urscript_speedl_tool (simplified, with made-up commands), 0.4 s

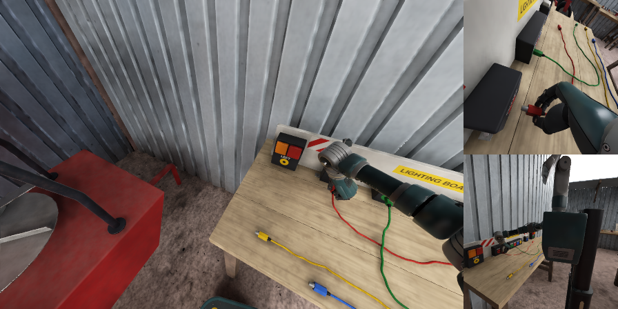R 410 577 364, -1 96 28, 77 18 -61, 14, tips 15 32 124, 24 62 126, 6 60 124, -10 43 56, -22 42 51. Base. Camera 621, 0 71 70, 100 0 0

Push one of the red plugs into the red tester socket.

speedl(in_tool([0.042, -0.008, 0.011, 0.00, 0.00, 0.00]), a=5)
rq_move(253)
set_thumb([0.000, 0.000, 0.000])
set_index([0.000, 0.000, 0.000])
set_middle([0.000, 0.000, 0.000])
set_ring([0.000, 0.000, 0.000])
set_little([0.000, 0.000, 0.000])
set_base([0.000, 0.000, 0.000])
